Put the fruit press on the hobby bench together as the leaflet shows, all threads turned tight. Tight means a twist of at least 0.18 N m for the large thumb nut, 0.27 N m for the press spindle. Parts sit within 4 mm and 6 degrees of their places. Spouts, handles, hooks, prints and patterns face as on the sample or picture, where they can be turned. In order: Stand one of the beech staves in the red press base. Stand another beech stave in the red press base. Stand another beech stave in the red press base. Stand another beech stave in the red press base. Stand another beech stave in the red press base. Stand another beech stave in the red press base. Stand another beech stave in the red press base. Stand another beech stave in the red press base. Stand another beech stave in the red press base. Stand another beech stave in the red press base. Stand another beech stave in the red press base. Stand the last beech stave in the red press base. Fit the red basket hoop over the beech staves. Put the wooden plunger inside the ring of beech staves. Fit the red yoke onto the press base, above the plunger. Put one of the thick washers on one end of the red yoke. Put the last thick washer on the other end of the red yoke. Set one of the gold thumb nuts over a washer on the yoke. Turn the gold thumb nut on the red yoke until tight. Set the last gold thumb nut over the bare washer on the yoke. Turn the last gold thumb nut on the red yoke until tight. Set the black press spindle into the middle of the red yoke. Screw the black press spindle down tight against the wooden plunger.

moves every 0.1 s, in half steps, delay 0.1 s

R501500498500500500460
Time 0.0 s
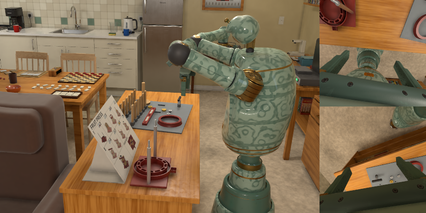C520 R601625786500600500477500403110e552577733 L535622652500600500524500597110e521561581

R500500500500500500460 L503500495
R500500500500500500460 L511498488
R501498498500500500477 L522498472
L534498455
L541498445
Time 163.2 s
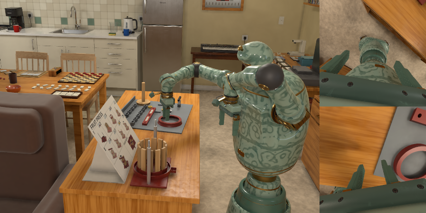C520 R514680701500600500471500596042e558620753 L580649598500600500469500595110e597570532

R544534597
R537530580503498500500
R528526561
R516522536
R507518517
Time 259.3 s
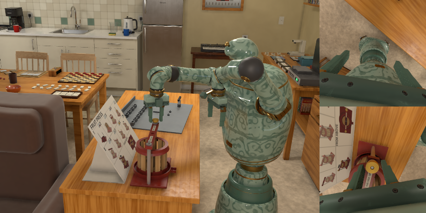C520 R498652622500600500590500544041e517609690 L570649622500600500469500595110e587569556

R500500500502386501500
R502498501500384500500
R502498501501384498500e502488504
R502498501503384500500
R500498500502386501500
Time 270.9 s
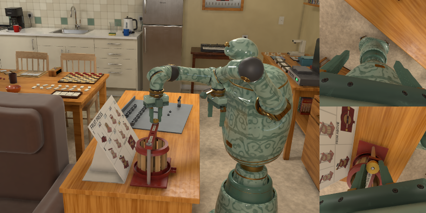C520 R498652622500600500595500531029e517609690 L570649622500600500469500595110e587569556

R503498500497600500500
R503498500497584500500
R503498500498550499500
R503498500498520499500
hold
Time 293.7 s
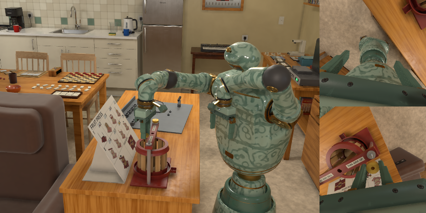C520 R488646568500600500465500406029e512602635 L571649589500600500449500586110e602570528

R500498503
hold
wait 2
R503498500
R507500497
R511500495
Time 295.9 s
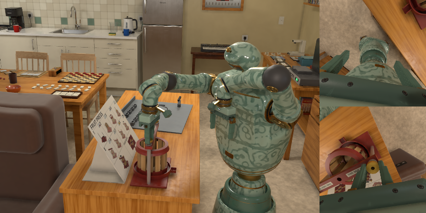C520 R492651566500600500465500406029e511605635 L571649589500600500449500586110e602570528

R502498501
hold
hold
hold
hold
hold
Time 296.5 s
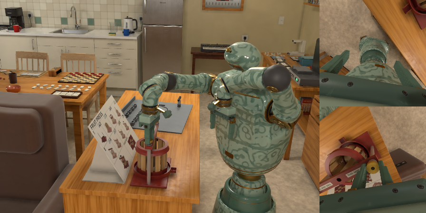C520 R492651566500600500465500406029e511605635 L571649589500600500449500586110e602570528

R503498500500504500500
R502498501501526498500
R502500501500552500500
R502500501500584500500
R502500501498606499500
R502500501498618499500
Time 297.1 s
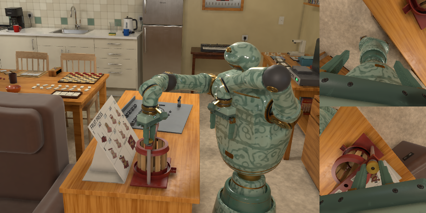C520 R492651566500600500435500424029e511605635 L571649589500600500449500586110e602570528

R502500501497620500500
R502500501497618500500e496518499
R503500502497618500500
R503500502498620499500
R503500502498620499500
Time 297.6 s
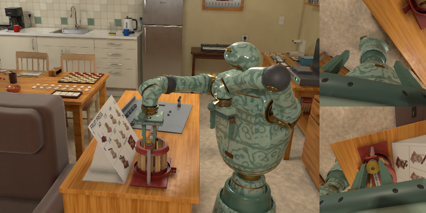C520 R492651566500600500402500520029e511608634 L571649589500600500449500586110e602570528

R504500501498620499500
R504500501498620499500
R504500501498620499500
R504500501498618499500e499504502
R506500499498618499500
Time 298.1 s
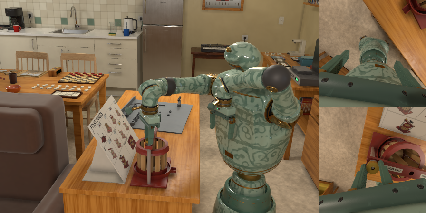C520 R492652566500600501471499596029e511611634 L571649589500600500449500586110e602570528

R506500499498620499500e502500501
R506500499497620500500
R506498499496618499500e496500502
R504498498496618499500
R504498498497618500500e500500500
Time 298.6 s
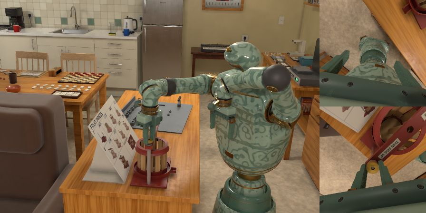C520 R492652566500600501570500571029e511611634 L571649589500600500449500586110e602570528

R504498498497620500500
R504498498497618500500e499500502
R502498497497606500500
R502498497497586500500
R502498497497550500500
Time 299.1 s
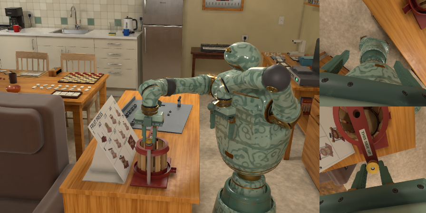C520 R492652566500600501597500476028e511611633 L571649589500600500449500586110e602570528

R502498497497518500500
hold
hold
R501498498500500500500
hold
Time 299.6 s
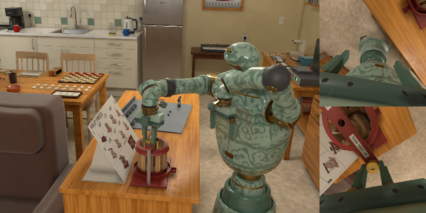C520 R492652566500600501589500454028e511612633 L571649589500600500449500586110e602570528

hold
hold
R500498500500500500500
hold
hold
hold
R500498500500500500500
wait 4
R501498498499472502513
R501498498499442502500
R503500500500414500500
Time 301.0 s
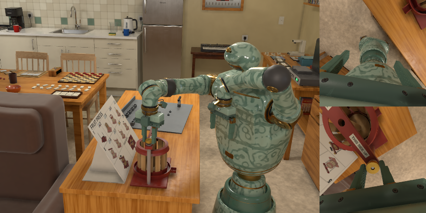C520 R492652566500600501589500455032e511612633 L571649589500600500449500586110e602570528

R502500501501396498500
R500500500501388498500
R500498500502386501500
R502498501502384501500
R502498501502384501500
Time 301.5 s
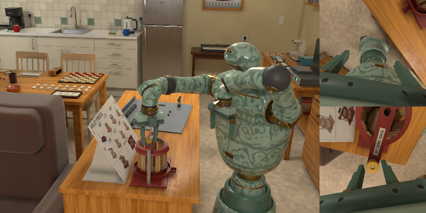C520 R492652566500600500589500547041e511609634 L571649589500600500449500586110e602570528

R499498502502384501500
R502500501502384501500
R502498501500386500500
R502498501501386498500
R500498500503384500500
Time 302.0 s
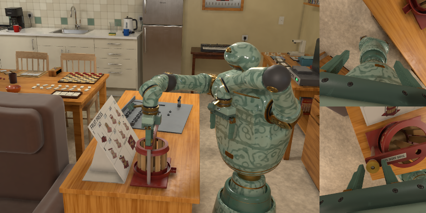C520 R492652566500600500505500600041e511605635 L571649589500600500449500586110e602570528

R500500500502384501500e501498498
R500498500502384501500
R500500503502384501500
R502498501500384500500
R502498501501386498500
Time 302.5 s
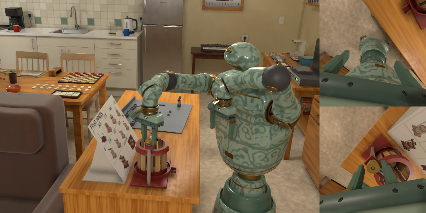C520 R492652566500600501422500563041e512604635 L571649589500600500449500586110e602570528

R500498500502386501500
R500498500502384501500
R502498501502384501500
R502498501501384498500
R502500501503384500500
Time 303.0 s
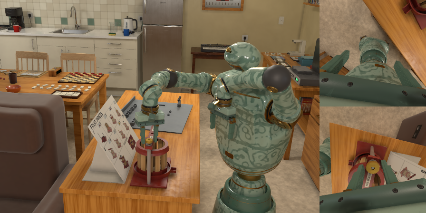C520 R492652566499600500411500455041e512601635 L571649589500600500449500586110e602570528

R500500500502384501500
R502498501502386501500
R502498501501388498500
R502500501503398500500
R500500500502416501500
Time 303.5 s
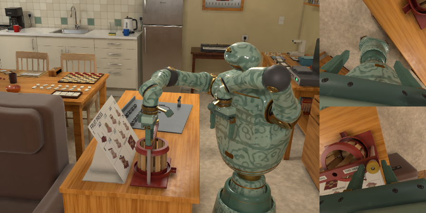C520 R492652566500600500492500400041e513599635 L571649589500600500449500586110e602570528

R500498500500450500500
hold
R502498501500498500500
hold
R502498501500504500460
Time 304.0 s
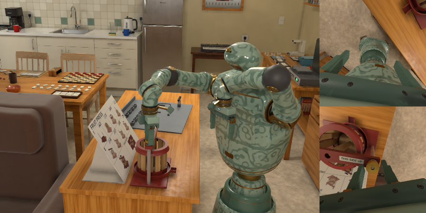C520 R492652566500600500532500405041e513599635 L571649589500600500449500586110e602570528

R502500501500526500500
R502500501500552500500e497510500
R500500500500580500500
R500500500498602499500
R500500500497614500500
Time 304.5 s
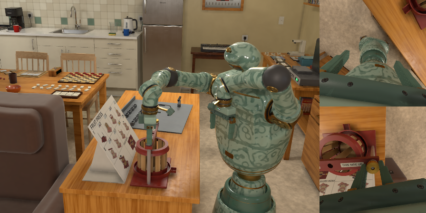C520 R492652566500600501499501400029e513600635 L571649589500600500449500586110e602570528

R502500501497616500500
R502500501497616500500
R502500501497616500500
R502500501497616500500
R502500501497616500500
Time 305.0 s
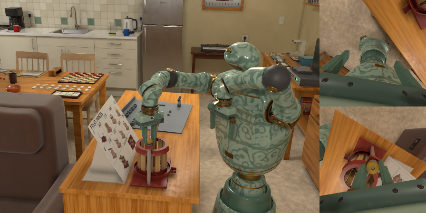C520 R492652566500600500419500441029e512601635 L571649589500600500449500586110e602570528

R502500501497616500500
R502500501498616499500
R502500501498616499500e496514502
R503500502500616500500
R503500502498616499500
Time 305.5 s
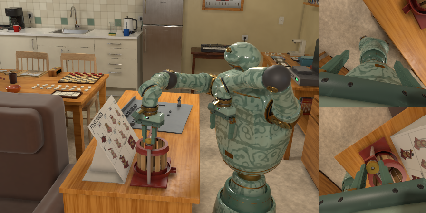C520 R492652566500600500413500550029e512603635 L571649589500600500449500586110e602570528

R503500502497614500500
R504500501497614500500
R504500501498616499500
R504498501498616499500
R504498501497616498500
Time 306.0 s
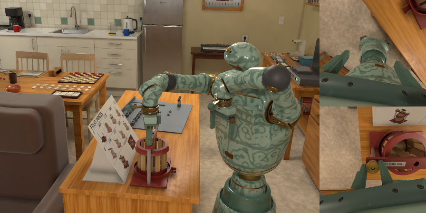C520 R492652566499600501498499600029e511605635 L571649589500600500449500586110e602570528

R503498500496616499500e496518499
R503498500497616500500
R503498500497614500500
R503498500496614499500
R503498500496616499500
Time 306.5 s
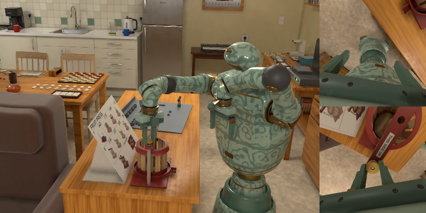C520 R492652566500600501585500552029e511609634 L571649589500600500449500586110e602570528

R503498500497614500500
R503498500498602499500
R503498500498584499500
R503498500497550500500
hold
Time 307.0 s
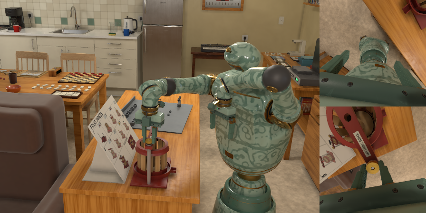C520 R492652566500600501593500462029e511611634 L571649589500600500449500586110e602570528

R503498500500502500500
hold
hold
R503498500500474500512
R503498500500446500500
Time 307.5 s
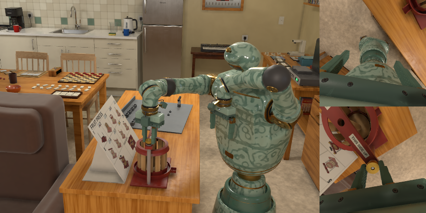C520 R492652566500600500589500455029e511611634 L571649589500600500449500586110e602570528

R503498500500416500500
R503498500503396500500
R503498500503386500500
R500498500502384501500
R499500502502384501500e499498504
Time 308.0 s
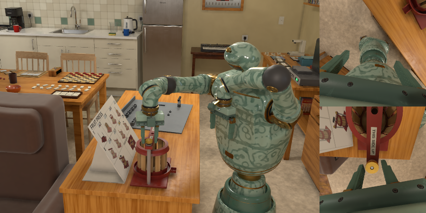C520 R493652566500600501596500527041e511609634 L571649589500600500449500586110e602570528

R499500502502384501500
R500500500502384501500
R500498500502384501500
R502498501503384500500
R502498501501384498500
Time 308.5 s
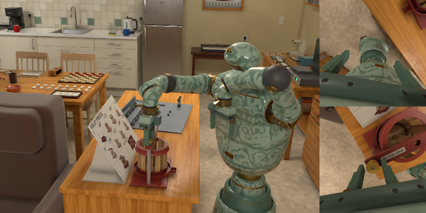C520 R492652566500600500525500597041e511607635 L571649589500600500449500586110e602570528

R502498501500386500500
R500498500502386501500
R500498500502384501500
R502498501502384501500
R500500503503384500500
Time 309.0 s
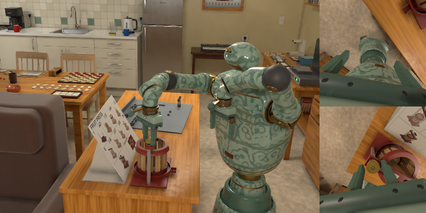C520 R492652566500600500429500571041e512604635 L571649589500600500449500586110e602570528

R502500501503384500500
R501498498501384498500
R500498500500386500500
R499498502500386500500
R500500503502384501500
